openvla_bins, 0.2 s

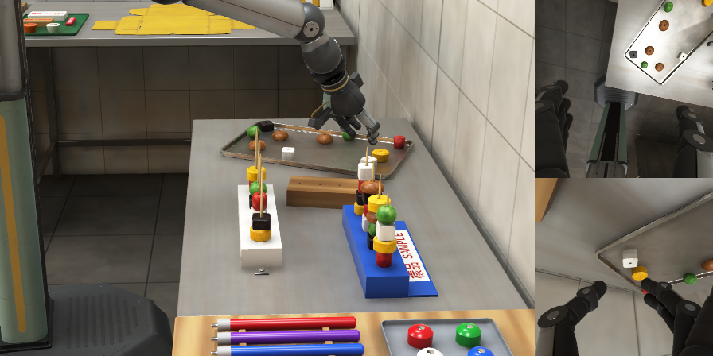R 200 -93 1905, 40 65 65, -66 -28 70, 42, tips 0 -31 145, 23 106 126, 0 29 146, -23 33 146. L -42 -504 2107, -1 93 37, 19 37 -91, 126, tips 0 76 145, 23 -74 147, 0 -74 147, -23 -74 147. Base. Camera 717, 0 -93 -37

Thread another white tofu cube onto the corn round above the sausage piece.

140 133 150 128 126 126 86 128 128 128 128 128 128 128 128 128 128 128 128 128 128 128 128 128 128 255 128 128 128 128 128 128 128 128 128 128 128 128 128 128 128
